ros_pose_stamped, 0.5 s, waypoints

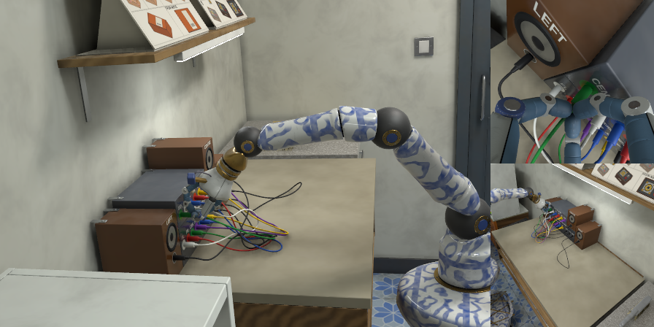R 716 221 135, 64 9 -76, 40 -89 23, 3, tips 0 -9 133, 9 5 130, -8 5 133. Base. Camera 84 1413 687, 35 -89 -30, -93 -34 -8
pose: {position: {x: 0.7158, y: 0.2214, z: 0.1354}, orientation: {x: 0.909, y: 0.232, z: 0.344, w: 0.038}}
gripper: {position: 0.0031}
thumb: {thumb_x: 0.0000, thumb_y: -0.0092, thumb_z: 0.1325}
index: {index_x: 0.0087, index_y: 0.0050, index_z: 0.1304}
middle: {middle_x: -0.0079, middle_y: 0.0051, middle_z: 0.1327}
base: {forward: 0.0000, left: 0.0000, turn_left: 0.000}

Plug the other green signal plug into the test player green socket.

pose: {position: {x: 0.7217, y: 0.2221, z: 0.1345}, orientation: {x: 0.909, y: 0.232, z: 0.344, w: 0.038}}
gripper: {position: 0.0000}
thumb: {thumb_x: 0.0000, thumb_y: -0.0052, thumb_z: 0.1305}
index: {index_x: 0.0076, index_y: 0.0042, index_z: 0.1299}
middle: {middle_x: -0.0018, middle_y: 0.0010, middle_z: 0.1293}
base: {forward: 0.0001, left: 0.0000, turn_left: 0.000}
